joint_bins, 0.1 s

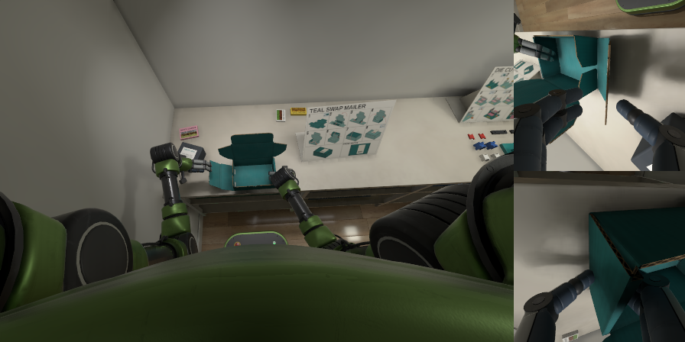R joints -20 -10 86 -33 -63 -55, 459 -116 34, 40 32 -86, -16 95 28, 6, tips 0 -14 145, 12 10 146, -12 10 145. L joints 14 -3 97 2 -87 -103, 464 217 137, 11 -65 -76, 7 76 -64, 40, tips 0 30 145, 12 -28 146, -12 -28 147. Torso joints 797. Base. Camera 90 -3 978, 39 -2 -92, -6 -100 0

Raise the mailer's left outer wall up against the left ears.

128 128 128 128 128 128 0 128 128 128 128 128 128 128 128 128 136 133 112 139 133 117 82 128 128 128 128 128 128 128 128 128 128 128 128 128
